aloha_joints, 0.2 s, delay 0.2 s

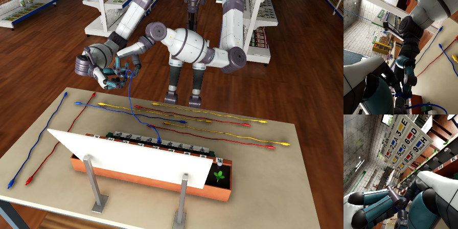R joints 32 30 -6 86 108 -67 27, 698 -191 232, -26 97 0, 95 25 -18, 0, tips 24 45 132, 27 71 135, 9 56 78. L joints 61 11 -56 102 26 -66 -15, 714 -198 244, 59 4 -81, -28 95 -16, 0, tips 24 -41 132, 28 -67 135, 9 -56 80. Torso joints 552. Base. Camera 1590 176 861, -74 -13 -66, -20 98 4
[1.063, 0.200, -0.972, 1.780, 0.454, -1.150, -0.256, 0.00, 0.024, -0.041, 0.132, 0.028, -0.067, 0.135, 0.009, -0.056, 0.080, 0.565, 0.516, -0.113, 1.496, 1.886, -1.176, 0.468, 0.00, 0.024, 0.045, 0.132, 0.027, 0.071, 0.135, 0.009, 0.056, 0.078, 0.552, 0.000, 0.000, 0.000]

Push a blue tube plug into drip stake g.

[1.062, 0.200, -0.974, 1.780, 0.452, -1.151, -0.257, 0.00, 0.026, -0.055, 0.126, 0.031, -0.053, 0.128, 0.009, -0.055, 0.079, 0.565, 0.517, -0.113, 1.497, 1.885, -1.175, 0.468, 0.00, 0.026, 0.057, 0.126, 0.030, 0.058, 0.129, 0.009, 0.056, 0.078, 0.552, 0.000, 0.000, 0.000]
